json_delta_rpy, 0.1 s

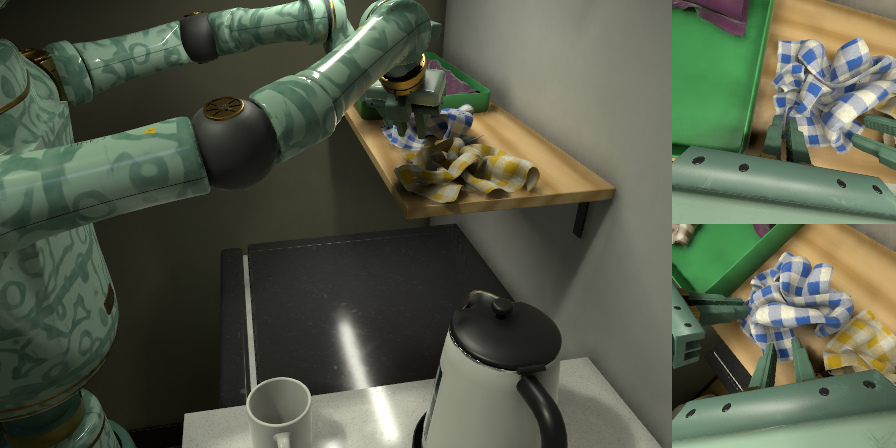R 645 50 373, 32 48 -82, 82 -58 -1, 22. L 642 155 357, 56 -6 -83, -9 -100 1, 8. Base. Camera 348 -768 679, 18 86 -48, 98 -21 -1

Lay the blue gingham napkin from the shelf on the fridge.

{"right": {"position": {"x": 1.0, "y": -0.3, "z": -4.1}, "rotation": {"roll": 0.2, "pitch": 0.4, "yaw": 0.8}, "grip": 0.18}, "left": {"grip": 0.06}}
